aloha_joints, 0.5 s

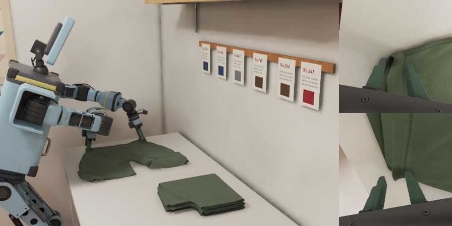R joints 89 -14 -96 78 -103 68 89, 313 224 814, -17 30 -94, 1 -95 -31, 34. L joints 96 36 -90 69 82 -57 -146, 644 239 814, 26 -20 -95, -2 -98 20, 34. Torso joints 440. Base. Camera 26 -1976 1589, 33 91 -26, 94 -35 -3
[1.674, 0.627, -1.579, 1.202, 1.432, -0.986, -2.544, 0.31, 1.547, -0.237, -1.669, 1.363, -1.806, 1.179, 1.561, 0.31, 0.440, 0.000, 0.000, 0.000]

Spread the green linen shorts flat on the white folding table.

[1.792, 0.693, -1.578, 1.298, 1.485, -1.090, -2.503, 0.39, 1.646, -0.226, -1.588, 1.459, -1.750, 1.275, 1.630, 0.39, 0.440, 0.000, 0.000, 0.000]
